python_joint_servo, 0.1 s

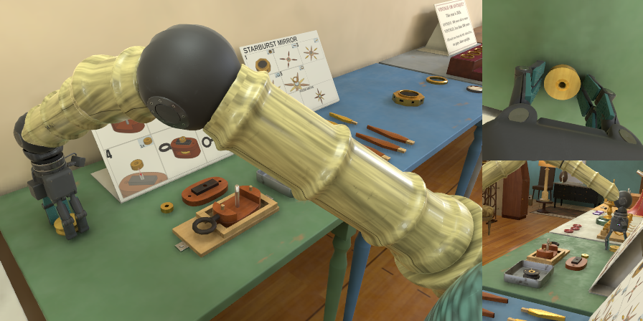R joints 131 -17 -21 75 -150 63 -89, 901 -189 17, -1 0 -100, -95 30 0, 70. Torso joints 393. Camera 255 269 569, 35 -79 -50, -92 -40 -1
arm.servo_j([2.278, -0.295, -0.359, 1.303, -2.625, 1.100, -1.548])
arm.gripper.move(0.070)
torso.move(0.393)

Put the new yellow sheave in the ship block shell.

arm.servo_j([2.277, -0.294, -0.359, 1.301, -2.625, 1.100, -1.548])
arm.gripper.move(0.030)
